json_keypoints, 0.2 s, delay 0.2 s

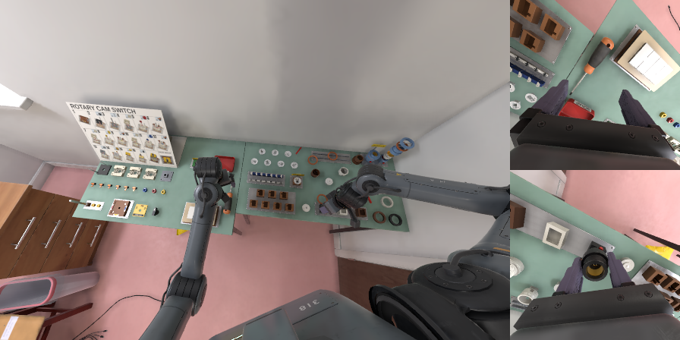R 240 -370 64, 0 0 -100, -21 98 0, 46. L 461 46 126, 0 0 -100, 0 100 0, 94. Base. Camera 215 -19 821, 37 -13 -92, -33 -94 0
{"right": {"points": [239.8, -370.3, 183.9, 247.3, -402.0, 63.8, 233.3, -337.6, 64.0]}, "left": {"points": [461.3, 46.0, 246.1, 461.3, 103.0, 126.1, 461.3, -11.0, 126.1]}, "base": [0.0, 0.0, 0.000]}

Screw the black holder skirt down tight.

{"right": {"points": [239.6, -370.0, 183.9, 235.6, -397.8, 63.9, 244.2, -342.5, 63.9]}, "left": {"points": [461.1, 45.7, 246.0, 461.1, 102.7, 126.0, 461.1, -11.3, 126.0]}, "base": [0.0, -0.1, 0.000]}
